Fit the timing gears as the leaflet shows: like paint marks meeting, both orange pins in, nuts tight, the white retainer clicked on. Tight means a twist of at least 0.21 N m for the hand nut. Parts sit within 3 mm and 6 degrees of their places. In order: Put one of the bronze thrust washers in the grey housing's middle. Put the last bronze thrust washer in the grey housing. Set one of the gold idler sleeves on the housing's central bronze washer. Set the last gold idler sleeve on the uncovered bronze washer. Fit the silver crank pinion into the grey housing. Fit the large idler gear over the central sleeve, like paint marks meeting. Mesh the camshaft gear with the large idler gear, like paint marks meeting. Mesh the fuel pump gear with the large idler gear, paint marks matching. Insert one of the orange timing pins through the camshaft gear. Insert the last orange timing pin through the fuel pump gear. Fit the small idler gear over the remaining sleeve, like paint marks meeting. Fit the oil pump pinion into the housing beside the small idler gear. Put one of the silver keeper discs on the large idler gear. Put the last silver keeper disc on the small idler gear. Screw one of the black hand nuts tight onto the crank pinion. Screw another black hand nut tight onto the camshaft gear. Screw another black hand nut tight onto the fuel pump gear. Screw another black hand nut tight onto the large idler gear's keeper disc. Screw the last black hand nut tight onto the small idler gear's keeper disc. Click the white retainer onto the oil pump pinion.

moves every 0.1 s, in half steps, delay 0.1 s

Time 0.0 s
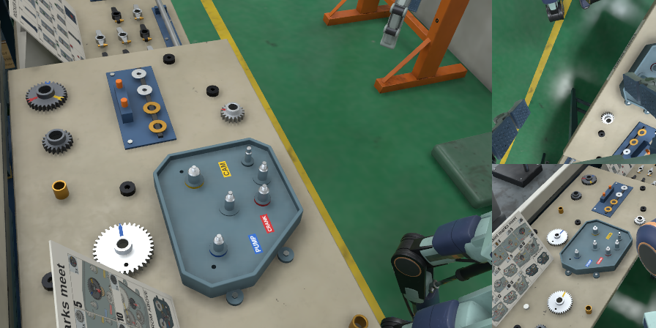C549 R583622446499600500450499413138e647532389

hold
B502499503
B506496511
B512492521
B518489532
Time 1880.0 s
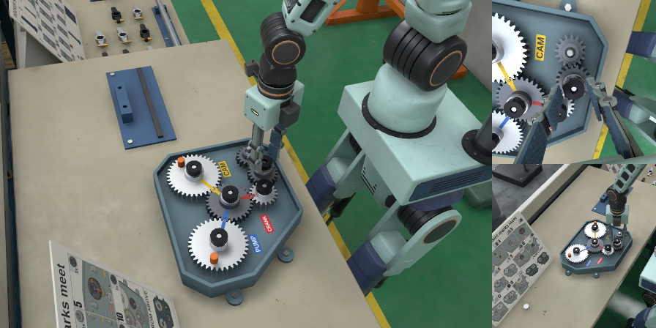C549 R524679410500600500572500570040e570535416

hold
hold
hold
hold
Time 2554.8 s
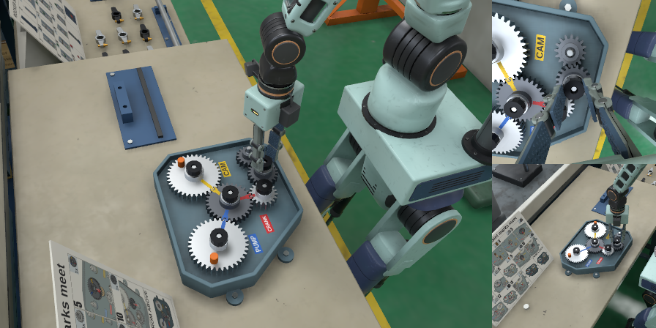C549 R524679410500600500572500570031e570535416

hold
hold
hold
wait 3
R500500500500500500478
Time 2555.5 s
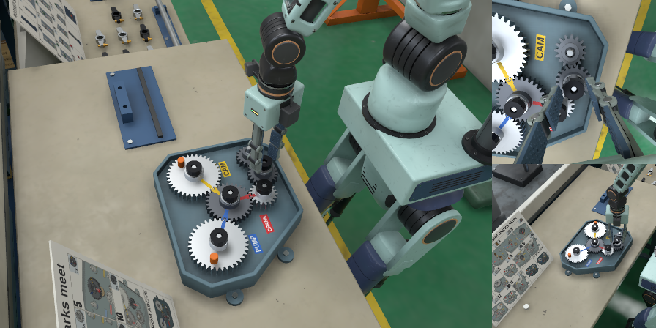C549 R524679410500600500572500570041e570535416

hold
hold
hold
hold
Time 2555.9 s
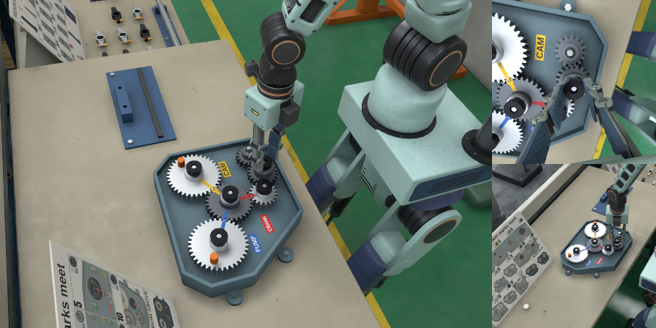C549 R524679410500600500572500570032e570535416

hold
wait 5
R500500500500500500515
R500500500500500500509
hold
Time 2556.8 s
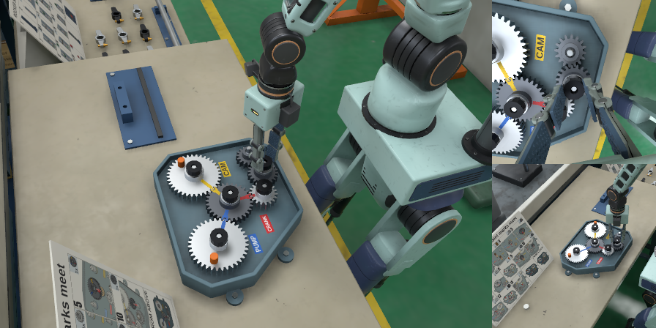C549 R524679410500600500572500570033e570535416

hold
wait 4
R500500500500500500478
hold
hold
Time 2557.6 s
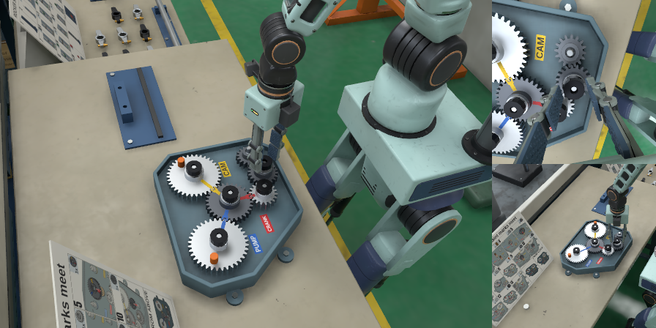C549 R524679410500600500572500570038e570535416

hold
hold
hold
hold
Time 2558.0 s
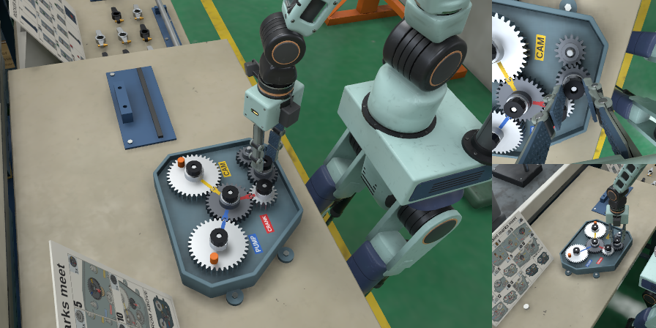C549 R524679410500600500572500570031e570535416

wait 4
R500500500500500500515
R500500500500500500509
hold
hold
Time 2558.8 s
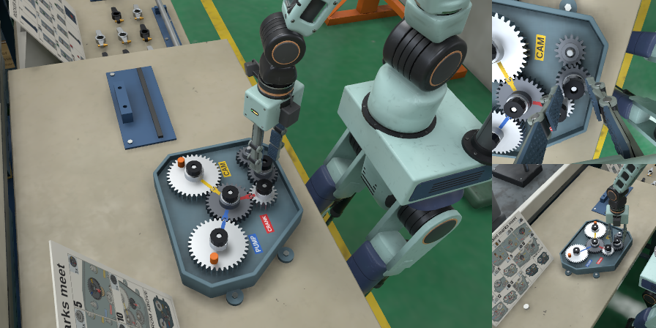C549 R524679410500600500572500570040e570535416

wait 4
R500500500500500500478
hold
hold
hold
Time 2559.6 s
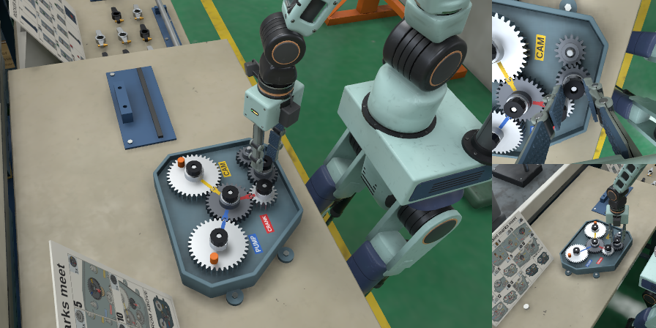C549 R524679410500600500572500570032e570535416

hold
hold
hold
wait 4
R500500500500500500514
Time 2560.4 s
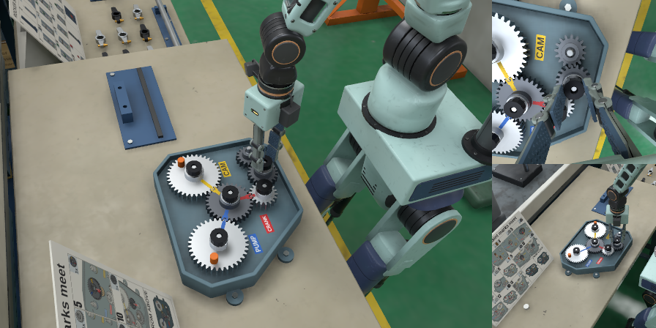C549 R524679410500600500572500570031e570535416

R500500500500500500509
hold
hold
hold
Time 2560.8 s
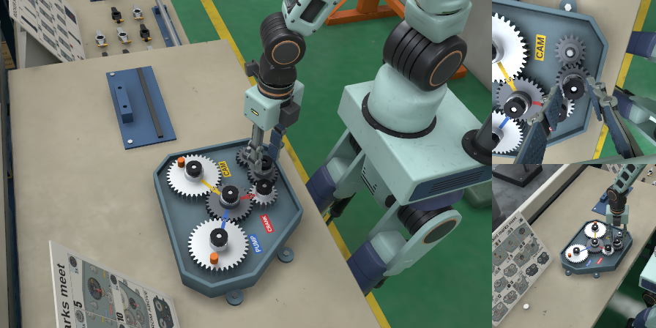C549 R524679410500600500572500570041e570535416

hold
hold
hold
R500500500500500500478
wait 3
